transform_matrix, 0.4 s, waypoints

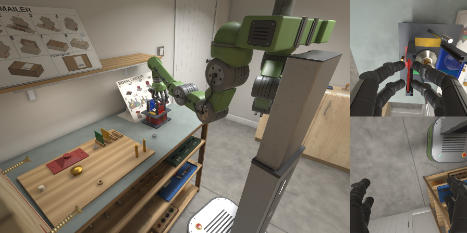R 164 -463 89, 0 0 -100, 0 100 0, 126, tips 18 -74 147, 18 74 147, -18 74 147, -18 -74 147. L 593 108 156, 0 -15 -99, 97 26 -4, 11, tips 19 13 146, 18 -14 146, -18 -13 146, -18 13 146. Base. Camera -272 745 635, 66 -58 -48, -65 -76 3
right matrix: -1.000 -0.002 -0.003 0.164 -0.002 1.000 -0.001 -0.463 0.003 -0.001 -1.000 0.089; gripper: 0.126; thumb: 0.018 -0.074 0.147; index: 0.018 0.074 0.147; middle: -0.018 0.074 0.147; ring: -0.018 -0.074 0.147
left matrix: -0.260 0.966 0.001 0.593 0.954 0.257 -0.154 0.108 -0.149 -0.039 -0.988 0.156; gripper: 0.011; thumb: 0.019 0.013 0.146; index: 0.018 -0.014 0.146; middle: -0.018 -0.013 0.146; ring: -0.018 0.013 0.146
base: 0.000 0.000 0.000

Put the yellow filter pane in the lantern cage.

right matrix: -1.000 -0.002 0.004 0.164 -0.002 1.000 -0.002 -0.463 -0.004 -0.002 -1.000 0.090
left matrix: -0.254 0.967 0.010 0.593 0.956 0.253 -0.149 0.119 -0.147 -0.028 -0.989 0.180; gripper: 0.012; thumb: 0.019 0.013 0.147
